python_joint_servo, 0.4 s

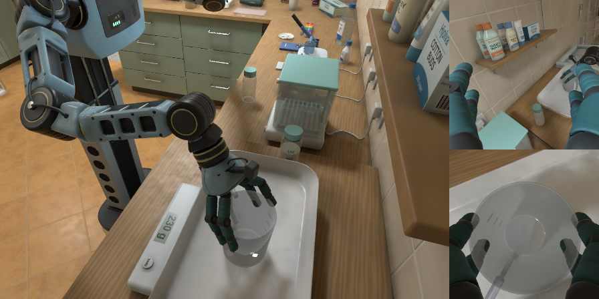R joints 44 48 -26 75 -141 74 -62, 637 -475 148, 52 -21 -83, -38 -92 0, 104, tips 19 -58 131, 19 61 131, -19 55 132, -19 -53 133. L joints 58 39 -26 129 -122 58 -78, 492 41 508, 68 -73 -7, -73 -65 -22, 112, tips 19 66 131, 19 -66 131, -19 -66 131, -19 66 131. Torso joints 785. Camera 690 -776 604, -22 70 -68, 95 30 0
right.servo_j([0.762, 0.845, -0.455, 1.315, -2.467, 1.290, -1.076])
right.gripper.move(0.104)
right.move_thumb(0.019, -0.058, 0.131)
right.move_index(0.019, 0.061, 0.131)
right.move_middle(-0.019, 0.055, 0.132)
right.move_ring(-0.019, -0.053, 0.133)
left.servo_j([1.017, 0.676, -0.462, 2.254, -2.130, 1.021, -1.365])
left.gripper.move(0.112)
left.move_thumb(0.019, 0.066, 0.131)
left.move_index(0.019, -0.066, 0.131)
left.move_middle(-0.019, -0.066, 0.131)
left.move_ring(-0.019, 0.066, 0.131)
torso.move(0.785)

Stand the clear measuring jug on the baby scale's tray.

right.servo_j([0.760, 0.846, -0.453, 1.315, -2.464, 1.288, -1.076])
right.gripper.move(0.095)
right.move_thumb(0.019, -0.057, 0.132)
right.move_index(0.019, 0.059, 0.132)
right.move_middle(-0.019, 0.053, 0.133)
right.move_ring(-0.019, -0.052, 0.133)
